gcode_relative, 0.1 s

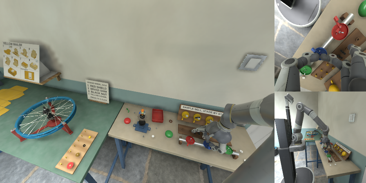R 435 -174 80, 3 1 -100, 85 52 3, 1, tips 0 -14 158, 30 96 176, 0 10 160, -30 94 177. Base. Camera 24 176 735, 76 17 -62, 22 -98 0

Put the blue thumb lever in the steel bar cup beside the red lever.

G91 G1 X0.0 Y0.2 Z-2.5 A0.0 B0.0 C0.0 S0.0
